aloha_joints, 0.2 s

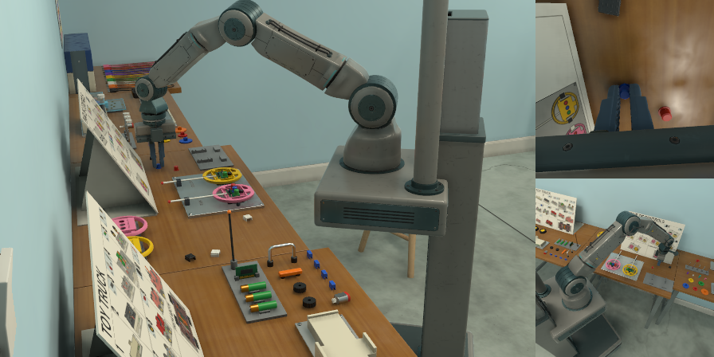R joints -1 55 -12 75 13 51 45, 683 -63 18, 0 0 -100, -86 -51 0, 10. Torso joints 471. Base. Camera -94 1601 674, 24 -90 -37, -97 -25 -3
[-0.022, 0.956, -0.213, 1.308, 0.229, 0.899, 0.790, 0.09, 0.471, 0.000, 0.000, 0.000]

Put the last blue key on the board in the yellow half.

[-0.022, 0.949, -0.214, 1.309, 0.228, 0.905, 0.791, 0.06, 0.471, 0.000, 0.000, 0.000]
